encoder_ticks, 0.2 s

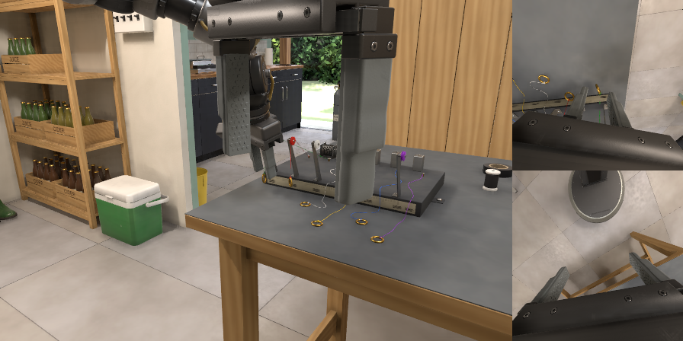R joints 151 -5 -129 137 -20 19 -139, 311 -61 1091, 0 0 -100, 0 100 0, 110. L joints 99 42 -123 84 -57 -5 134, 623 407 905, 26 9 -96, -3 100 9, 36. Torso joints 763. Base. Camera 159 -255 1159, 53 79 -30, 83 -56 -2
3769,1994,575,3607,1818,2268,468,110,3173,2522,650,3007,1404,1990,3572,36,763,0,0,2048

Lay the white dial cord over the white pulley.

3769,1994,575,3607,1819,2268,468,110,3171,2525,672,3067,1402,1961,3619,36,763,0,0,2048
